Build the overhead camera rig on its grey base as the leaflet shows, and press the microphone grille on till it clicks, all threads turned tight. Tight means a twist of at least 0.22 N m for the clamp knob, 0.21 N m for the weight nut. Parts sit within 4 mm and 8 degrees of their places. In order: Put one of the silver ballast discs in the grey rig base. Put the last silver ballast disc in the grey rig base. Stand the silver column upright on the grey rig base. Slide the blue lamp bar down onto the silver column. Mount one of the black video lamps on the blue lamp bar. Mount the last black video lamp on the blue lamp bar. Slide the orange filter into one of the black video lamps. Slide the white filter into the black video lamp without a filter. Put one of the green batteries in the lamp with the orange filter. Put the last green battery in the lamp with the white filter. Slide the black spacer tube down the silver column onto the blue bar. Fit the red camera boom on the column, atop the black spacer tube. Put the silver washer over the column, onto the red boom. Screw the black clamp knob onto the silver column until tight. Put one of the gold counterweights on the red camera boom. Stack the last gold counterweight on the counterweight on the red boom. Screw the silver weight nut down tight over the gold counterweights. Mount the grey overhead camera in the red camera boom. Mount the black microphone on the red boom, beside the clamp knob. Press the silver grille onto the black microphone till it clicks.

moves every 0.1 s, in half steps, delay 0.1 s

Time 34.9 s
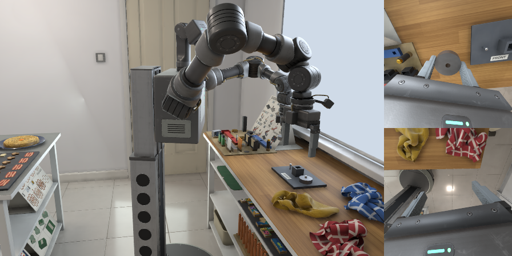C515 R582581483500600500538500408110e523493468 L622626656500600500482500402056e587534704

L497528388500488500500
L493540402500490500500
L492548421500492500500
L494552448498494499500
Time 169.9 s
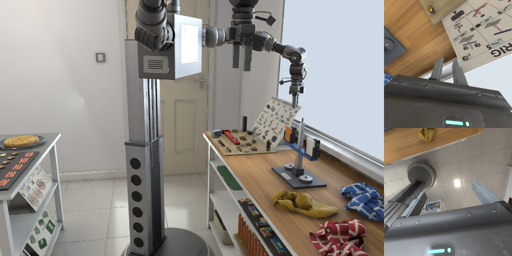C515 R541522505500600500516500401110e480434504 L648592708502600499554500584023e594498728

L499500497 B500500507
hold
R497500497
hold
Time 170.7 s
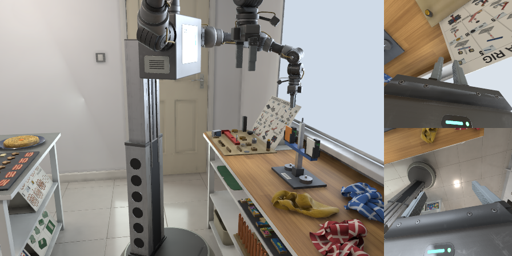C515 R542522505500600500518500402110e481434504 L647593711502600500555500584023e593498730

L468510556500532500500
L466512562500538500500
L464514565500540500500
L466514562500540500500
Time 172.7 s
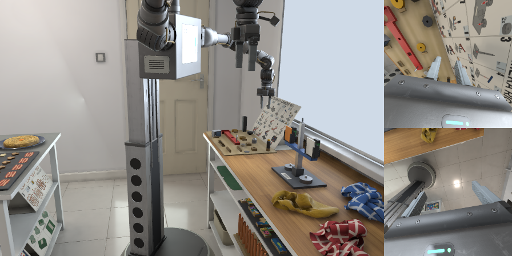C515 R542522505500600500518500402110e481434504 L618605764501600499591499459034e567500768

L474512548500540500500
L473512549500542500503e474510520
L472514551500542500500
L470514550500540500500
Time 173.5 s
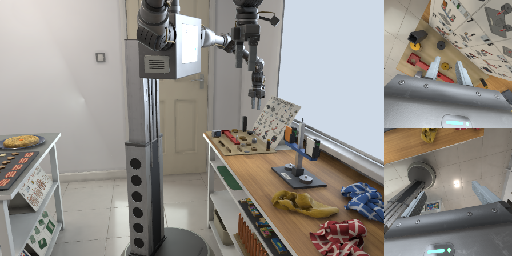C515 R542522505500600500518500402110e481434504 L607611783500600499557499418037e559502774

L467518558500540500500e482516512
L465520563502540501500e483520510
L465524563502540501500
L465528563500538500500
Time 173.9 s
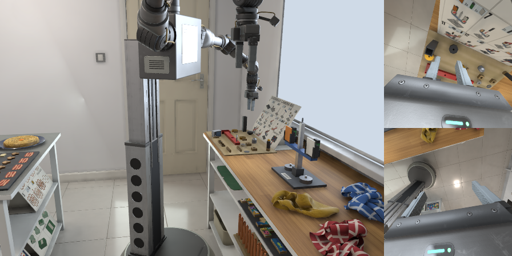C515 R542521505500600500518500402110e481434504 L599616797500600500528500404037e555506777

L471530555500524500500
L476528542
L486522524
L493514512
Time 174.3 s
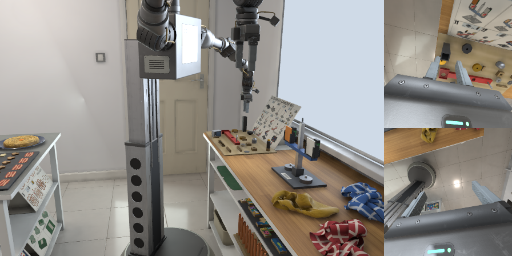C515 R542521505500600500518500402110e481434504 L595621805499600500517500402037e555509776

L498508504
hold
hold
hold
L500518500
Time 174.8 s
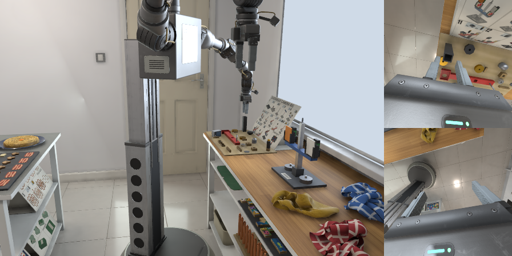C515 R542522505500600500518500402110e481434504 L594622806500600500518500402037e556511775

L500538500501500498500
L500552500
L501550503
L500544500
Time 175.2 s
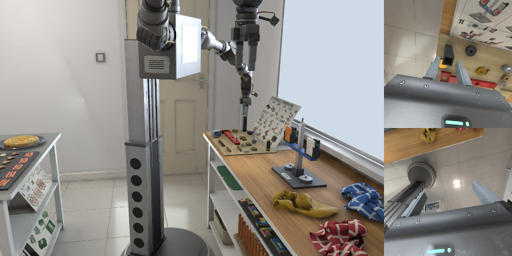C515 R542521505500600500518500402110e481434504 L594629806500600500518500402037e557516773

L498534499
L498520499
hold
hold
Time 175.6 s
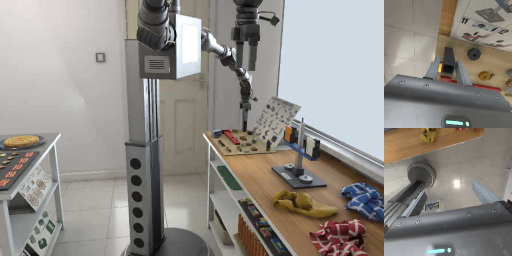C515 R542521505500600500518500402110e481434504 L594636806500600500518500402037e558524769

L500500500500500500495
hold
hold
L500500500
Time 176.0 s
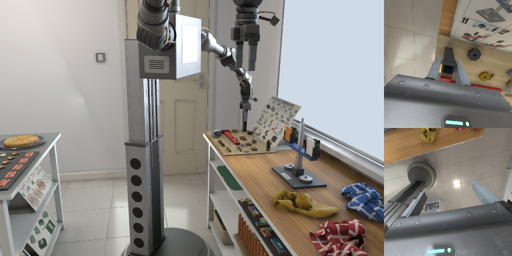C515 R542522505500600500518500402110e481434504 L594636806500600500518500402032e558524769

L500500500500500500468
hold
hold
hold
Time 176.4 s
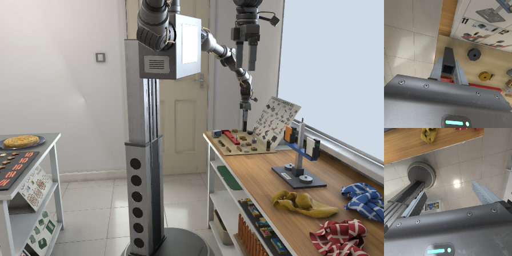C515 R542521505500600500518500402110e481434504 L594636806500600500518500402025e558524769

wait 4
L499498502
hold
hold
L500500500
hold
hold
L500478500
L501458498
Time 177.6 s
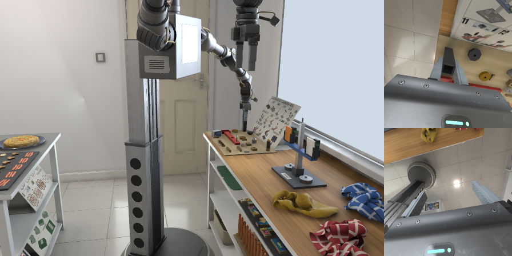C515 R542521505500600500518500402110e481434504 L594636806500600500518500402025e558524769

L505452487
L511460468
L523460445
L534456423
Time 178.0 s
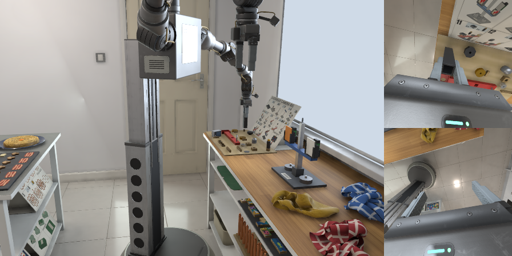C515 R542521505500600500518500402110e481434504 L596627802501600500518500402025e557513774

L539454406
L540454398
L537456394
L536458393
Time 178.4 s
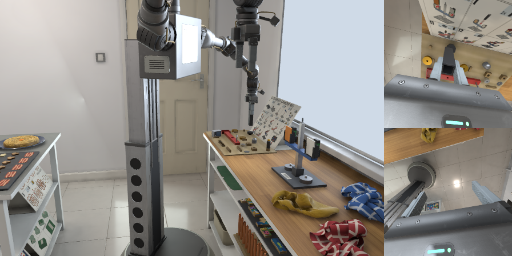C515 R542522505500600500518500402110e481434504 L603619787501600500518500402025e557507775

L533460395
L533460395
L532460392
L530460391
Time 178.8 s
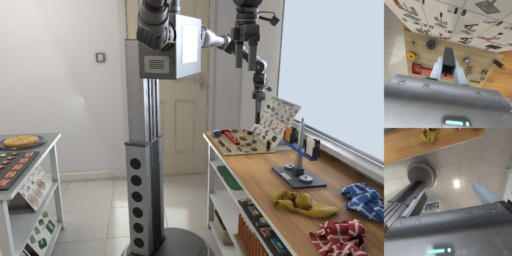C515 R542521505500600500518500402110e481434504 L610610763501600500518500402025e562503772

L528462390
L526462392
L524462391
L523462393
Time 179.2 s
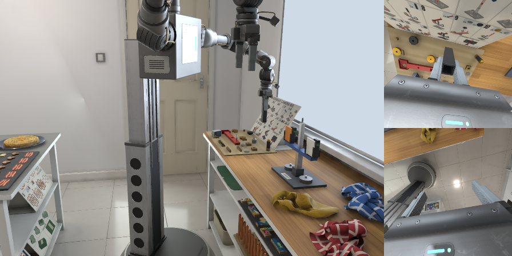C515 R542521505500600500518500402110e481434504 L615603743501600500518500402025e568502767

L522462390e550486447
L521462387e553484440
L517462390e549486438
L516462388e550486432
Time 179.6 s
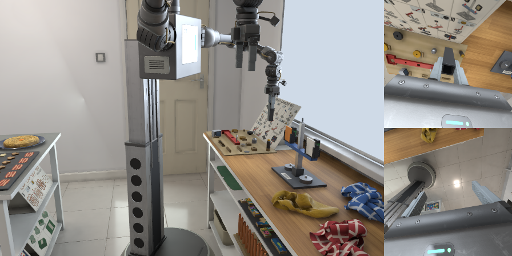C515 R542521505500600500518500402110e481434504 L620594718501600500518500402025e580499753

L514462389
L512462388e547474422
Re499502502 L511464390e544460414
L512462388e541452407
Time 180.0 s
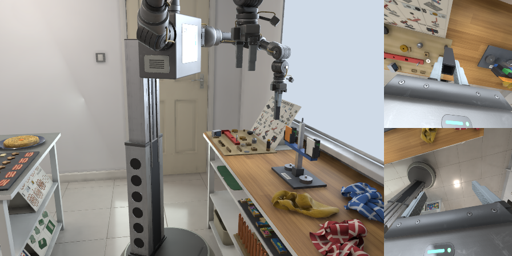C515 R542522505500600500518500402110e481433504 L623587696500600500518500402025e590494738

L510462387e535462404
L507462388e529464404
L506464388e524466400
L505464389e518472404
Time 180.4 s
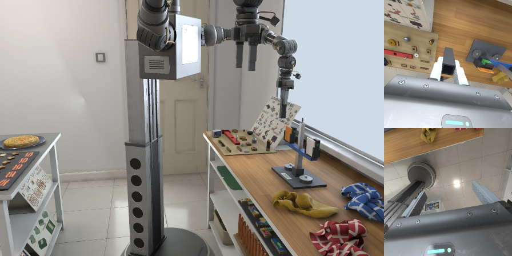C515 R542522505500600500518500402110e481434504 L625579673500600500518500402025e596486718

L504464387e513476401
L501464388e506466396
L499464387e500466390
L498462389
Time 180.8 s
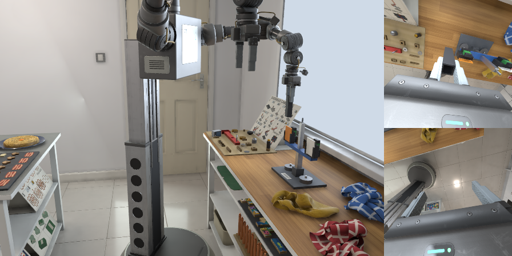C515 R542522505500600500518500402110e481434504 L626573653500600500518500402025e598482703

L495464387
L493464387
L491466390
L490468398e468474396
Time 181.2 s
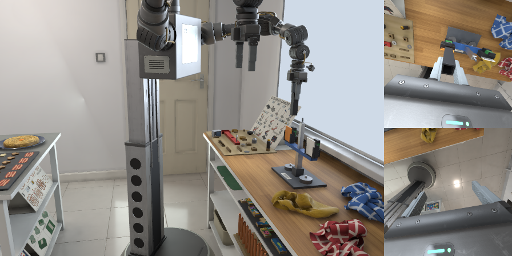C515 R542522505500600500518500402110e481433504 L625566630500600500518500402025e596478681

L491472416
L491478438
L494488463
L497494481
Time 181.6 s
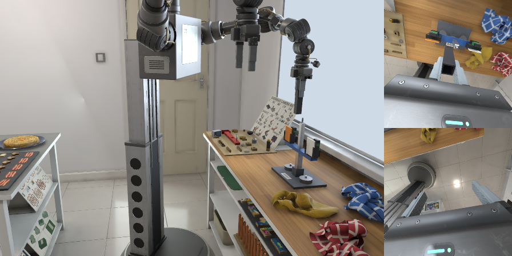C515 R542522505500600500518500402110e481434504 L623560612500600500518500402025e589474661

L500498496
L500500500
hold
hold
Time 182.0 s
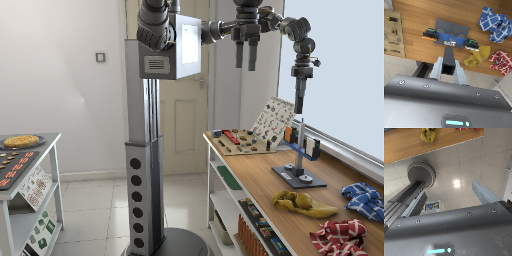C515 R542521505500600500518500402110e481434504 L623560610500600500518500402025e589474660

L512502492
L524506484
L527510483
L521514485
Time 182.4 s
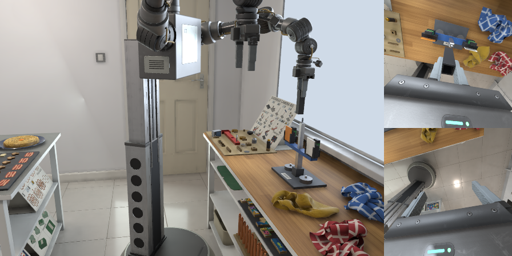C515 R542521505500600500518500402110e481434504 L625560608500600500518500402025e587477654

L512516492
L503516497
L499518502
L499522502
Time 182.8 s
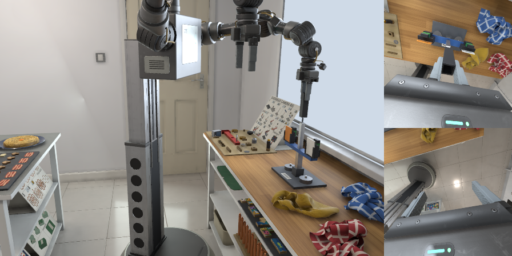C515 R542522505500600500518500402110e481434504 L628563607500600500518500402025e586480652

L499528502
L500532500
L500530500
L500522500
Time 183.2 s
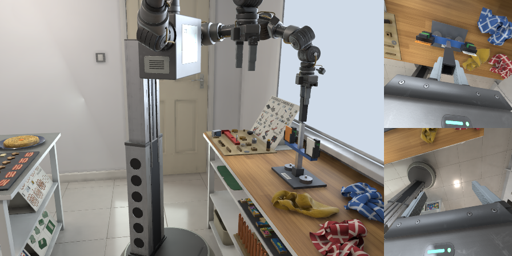C515 R542522505500600500518500402110e481434504 L628570607500600500518500402025e586484652

L500512500
hold
hold
hold
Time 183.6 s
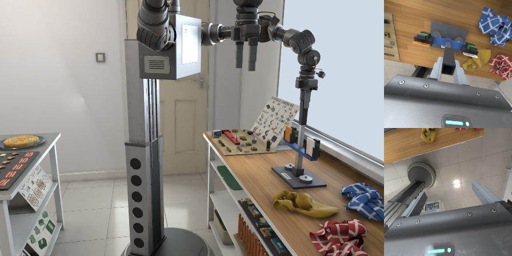C515 R542522505500600500518500402110e481434504 L628572607500600500518500402025e586485651

L500520500
L500544500
L499564502
L502568501
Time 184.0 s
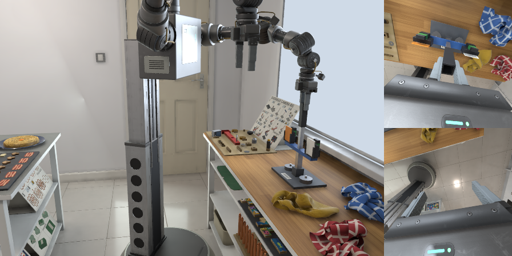C515 R542522505500600500518500402110e481434504 L627578607500600500518500402025e586491650

L500572500
L500570500
L500568500
L500560500
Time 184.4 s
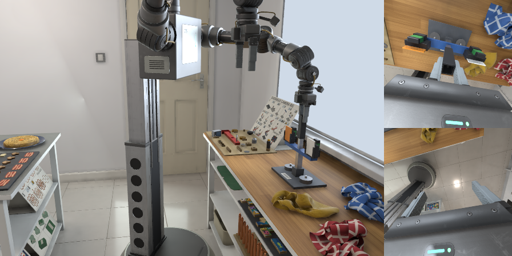C515 R542522505500600500518500402110e481434504 L628592607500600500518500402025e584502647

L500546500
L500532500
L502516501
hold
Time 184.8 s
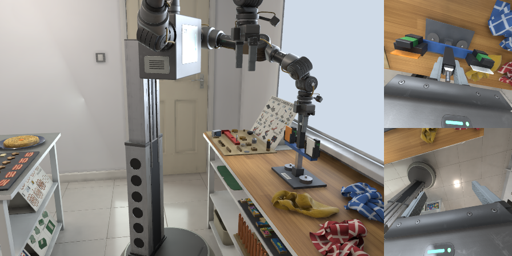C515 R542522505500600500518500402110e481434504 L628601607500600500518500402025e582508645

hold
L500502500
L500502500500502500500
hold
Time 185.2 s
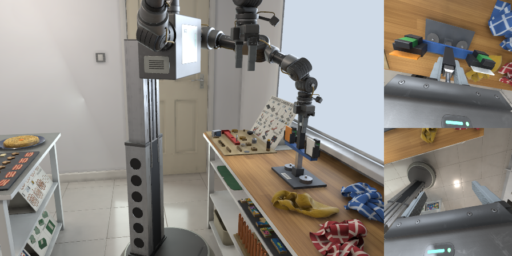C515 R542521505500600500518500402110e481434504 L628601607500600500518500402025e582508645

hold
L500502500500500500510
hold
hold
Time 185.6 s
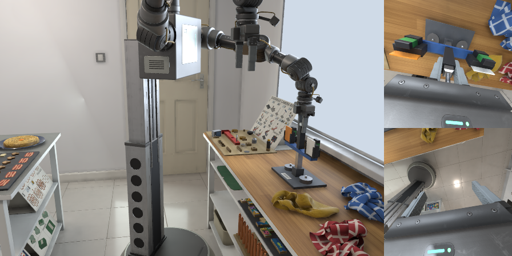C515 R542522505500600500518500402110e481434504 L628601607500600500517500402028e581509645

hold
hold
hold
L499476502
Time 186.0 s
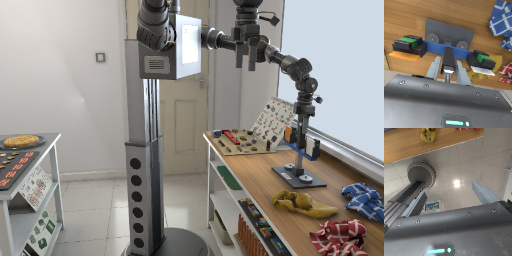C515 R542522505500600500518500402110e481434504 L628601607500600500517500401035e581509645

L499450502
L501430503
L496428509
L490428524
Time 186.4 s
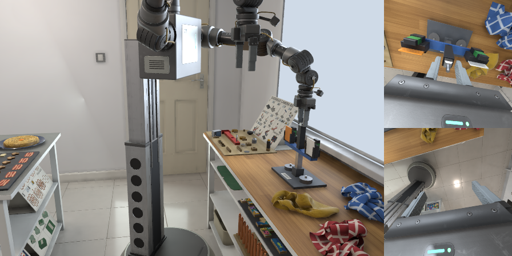C515 R542522505500600500518500402110e481434504 L628589607501600500517500401035e586498650

L483432541
L474442563
L467452584e539440616
L460466602e533448629
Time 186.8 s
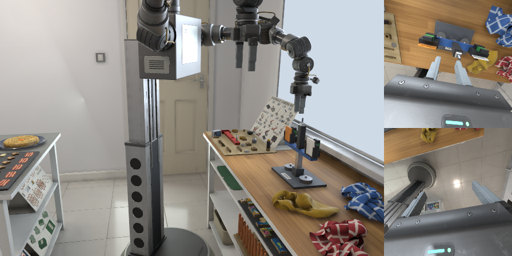C515 R542522505500600500518500402110e481434504 L624578616501600500517500401035e592488662

L456480612
L452496615
L453506613
L452516615501510503500
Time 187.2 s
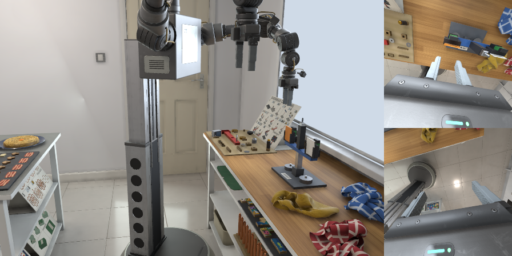C515 R542521505500600500518500402110e481434504 L614575641501600500517499401035e598480694

L456520612501522503503
L456526612501530503500
L456532612500534500504
L455536609500536500500e480512600
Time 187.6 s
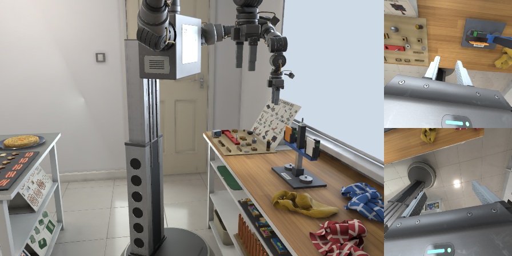C515 R542522505500600500518500402110e481434504 L606579660501600500502500400039e597481711

L456538607502538501500e477514592
L458540602502540501500
L458544602502540501500e466540598
L459546600499542502503e457546603
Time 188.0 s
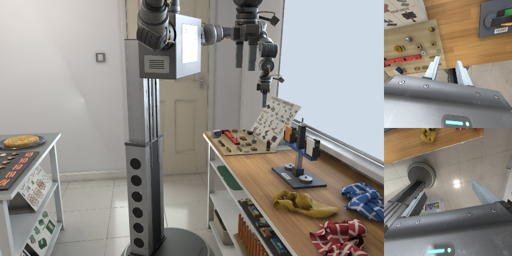C515 R542522505500600500518500402110e481433504 L597588684501600500471500404039e590487736

L461546599499542502500
L463548595500540500500e448540589
Re500506504 L462550592500540500500e441546584
L464550591501542498500
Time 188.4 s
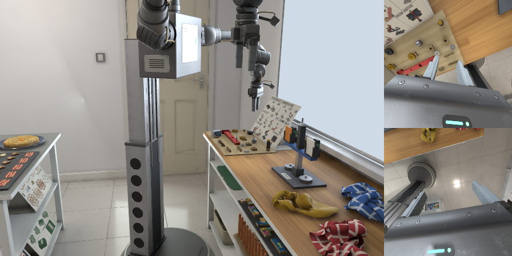C515 R542522505500600500518500402110e481434504 L589598704500600500445500416042e580496754

L466550588501542498500
L463556589500542500503
L462558591500542500500e427534565
L463562593500542500500e425534562
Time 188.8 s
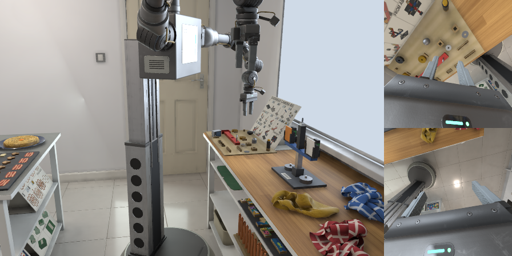C515 R542522505500600500518500402110e481433504 L582609721500600500423500436045e567502768

L463564595500542500500e432526550
L463568593500542500500
L462570591500540500500
L463572589500538500500
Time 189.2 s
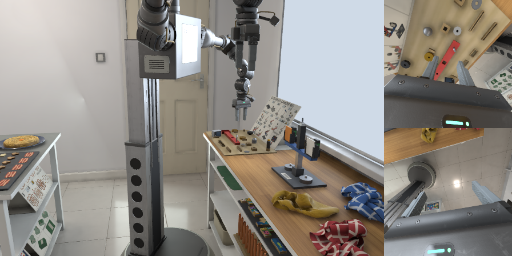C515 R542521506500600500518500402110e481433504 L575621738500600500410500457045e557505775

L466574588501534498500
L468574582499528497500e474528511
L469574576498524499500
L475562561500514500500
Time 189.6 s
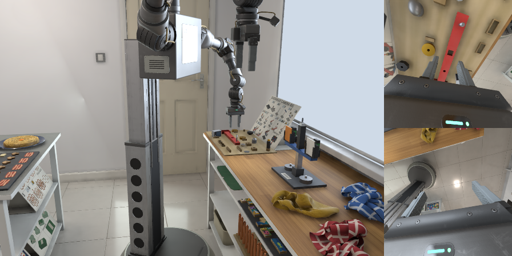C515 R542522505500600500518500402110e481433504 L568636755500600500402500478045e552510778

L483548541
L491532522
L496520509
L498510504
